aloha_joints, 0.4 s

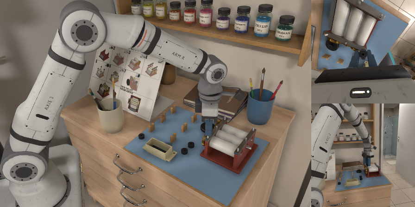R joints -1 29 95 0 55 -153, 615 8 135, 0 -1 -100, -43 -90 1, 23. Torso joints 356. Camera 295 -613 722, 19 80 -57, 96 -27 -7
[-0.016, 0.510, 1.663, -0.009, 0.968, -2.676, 0.21, 0.356]

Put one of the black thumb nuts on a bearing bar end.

[-0.014, 0.516, 1.681, -0.001, 0.937, -2.682, 0.00, 0.356]
